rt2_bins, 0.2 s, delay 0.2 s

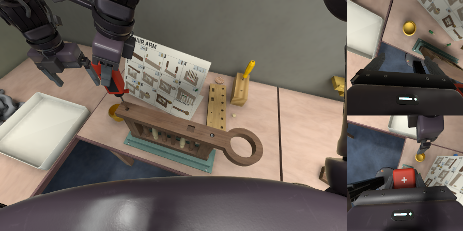R 412 154 422, 0 42 -91, 100 0 0, 42. L 475 295 334, 0 0 -100, 0 -100 0, 110. Base. Camera 125 0 685, 51 -2 -86, -4 -100 0

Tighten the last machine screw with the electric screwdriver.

0 128 128 128 128 128 128 181 128 128 128 128 128 128 0 128 128 128
